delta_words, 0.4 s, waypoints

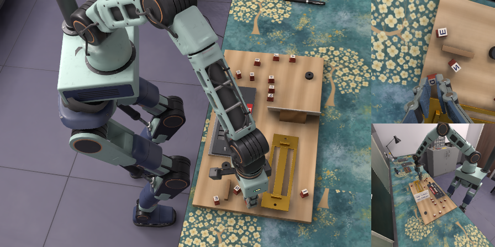R 37 1216 531, 1 100 0, -31 0 95, 13. Camera 1270, -9 84 54, 99 11 0

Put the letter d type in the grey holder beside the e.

R up 47 away 24 ccw 5 close 4
